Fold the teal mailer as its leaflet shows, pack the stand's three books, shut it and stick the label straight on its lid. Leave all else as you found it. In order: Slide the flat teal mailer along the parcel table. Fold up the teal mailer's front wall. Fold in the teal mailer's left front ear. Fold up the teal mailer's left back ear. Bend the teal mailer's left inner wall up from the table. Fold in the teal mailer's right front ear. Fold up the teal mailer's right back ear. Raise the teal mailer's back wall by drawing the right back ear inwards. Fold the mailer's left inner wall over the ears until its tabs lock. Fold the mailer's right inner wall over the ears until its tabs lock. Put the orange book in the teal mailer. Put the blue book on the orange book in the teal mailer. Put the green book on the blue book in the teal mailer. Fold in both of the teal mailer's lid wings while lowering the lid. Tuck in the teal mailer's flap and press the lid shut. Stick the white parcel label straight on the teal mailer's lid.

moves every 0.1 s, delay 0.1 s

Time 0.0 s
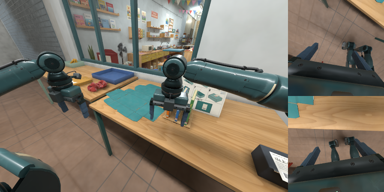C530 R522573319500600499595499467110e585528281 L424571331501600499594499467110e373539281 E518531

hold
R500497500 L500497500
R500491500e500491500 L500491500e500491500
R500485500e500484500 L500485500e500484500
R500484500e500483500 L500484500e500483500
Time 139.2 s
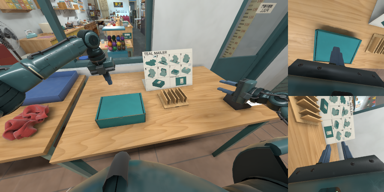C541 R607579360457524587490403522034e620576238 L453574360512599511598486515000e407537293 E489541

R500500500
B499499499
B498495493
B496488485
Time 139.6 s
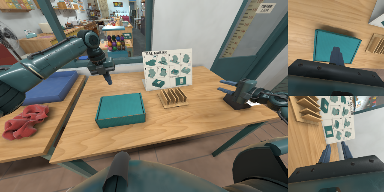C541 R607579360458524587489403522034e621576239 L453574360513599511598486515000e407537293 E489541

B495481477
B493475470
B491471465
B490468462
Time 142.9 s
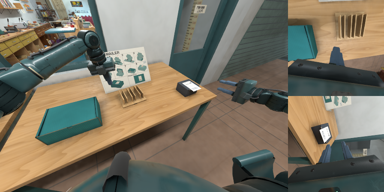C541 R607579360458524587490403522034e629547239 L453574360513599511598486515000e407538293 E489541

R500500501e501488504
hold
R500499500
hold
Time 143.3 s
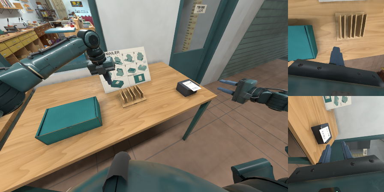C541 R607579360458524587490403522034e630542241 L453574360513599511598486515000e407537293 E489541

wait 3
R500500500
hold
hold
R494514509502500501500
R488529518504500502500e498511527
R486532521505500502500
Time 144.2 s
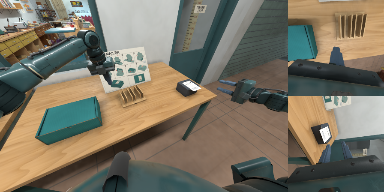C541 R606581362457523588490403521034e630543243 L453574360513599511598486515000e407538293 E489541

R488529518505501502500
R490527518504501502497
R490531520504501501500e485487555
R488533523505502501496
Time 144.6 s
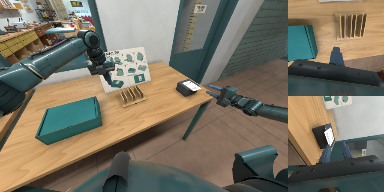C541 R601594370457515589494401514031e628543260 L453574360512599511598486515000e407538293 E489541

R485523528e481512542 Le499500500
R485509530501501501496e486516525
R490504522e491511514
R493501514499500500496
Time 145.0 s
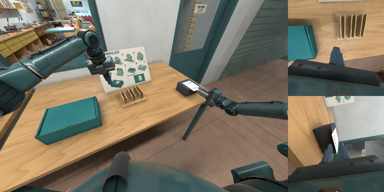C541 R595604382458510590495401509023e621545279 L453574360513599511598486515000e407537293 E489541

R497500506
R500499502500500500497
hold
R500500500500500500496
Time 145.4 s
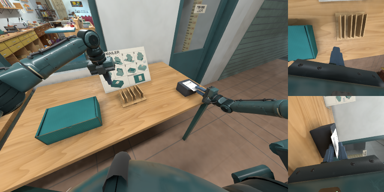C541 R593604386458511590495401509016e619546282 L453574360513599511598486515000e407537293 E489541

hold
R500500500500500500497
R500500500
R500500500500500500497
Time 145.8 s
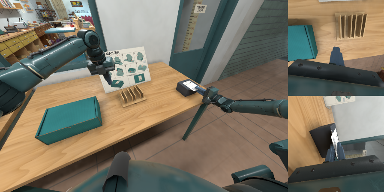C541 R593604386458510590495401509009e619546282 L453574360513599511598486515000e407537293 E489541

hold
R500500500500500500497
hold
hold
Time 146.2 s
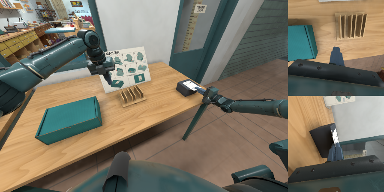C541 R593604386458510590495401509000e619546282 L453574360513599511598486515000e407537293 E489541

hold
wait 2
R500498500
R500492500
R501485499
